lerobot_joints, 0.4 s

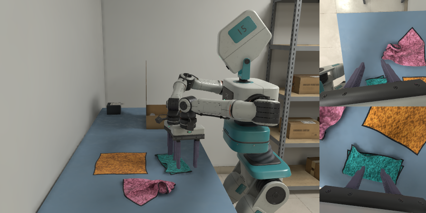R joints 103 -10 -107 72 -72 77 57, 429 111 44, 0 0 -100, 35 -94 0, 57. L joints 127 69 -124 117 -78 86 141, 388 334 98, 0 0 -100, 99 14 0, 60. Torso joints 303. Base. Camera 527 1413 611, -2 -97 -24, -100 2 0
{"right_j1.pos": 102.6, "right_j2.pos": -9.8, "right_j3.pos": -107.0, "right_j4.pos": 71.6, "right_j5.pos": -71.8, "right_j6.pos": 76.5, "right_j7.pos": 57.0, "right_grip.pos": 45, "left_j1.pos": 127.0, "left_j2.pos": 69.2, "left_j3.pos": -123.7, "left_j4.pos": 116.7, "left_j5.pos": -78.3, "left_j6.pos": 85.9, "left_j7.pos": 141.4, "left_grip.pos": 47, "t1.pos": 303.3, "forward.pos": 0.0, "left.pos": 0.0, "turn_left.pos": 0.0}

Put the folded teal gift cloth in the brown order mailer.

{"right_j1.pos": 102.8, "right_j2.pos": -9.8, "right_j3.pos": -107.7, "right_j4.pos": 71.6, "right_j5.pos": -71.3, "right_j6.pos": 75.7, "right_j7.pos": 65.0, "right_grip.pos": 45, "left_j1.pos": 127.0, "left_j2.pos": 69.2, "left_j3.pos": -123.7, "left_j4.pos": 116.7, "left_j5.pos": -78.3, "left_j6.pos": 85.9, "left_j7.pos": 141.4, "left_grip.pos": 47, "t1.pos": 303.3, "forward.pos": 0.0, "left.pos": 0.0, "turn_left.pos": 0.0}
